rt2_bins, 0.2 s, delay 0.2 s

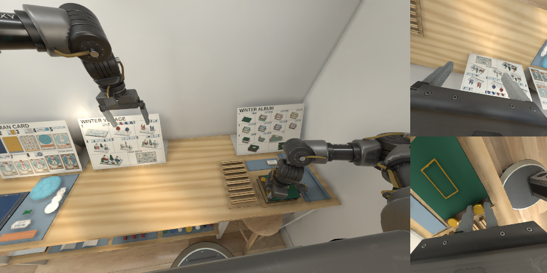R 351 -349 60, 0 0 -100, -95 32 0, 24. L 563 219 379, 0 0 -100, 0 100 0, 110. Base. Camera 130 -10 715, 69 -9 -72, -13 -99 0

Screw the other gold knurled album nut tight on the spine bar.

0 128 128 128 128 128 36 207 128 128 128 128 128 128 0 128 128 128
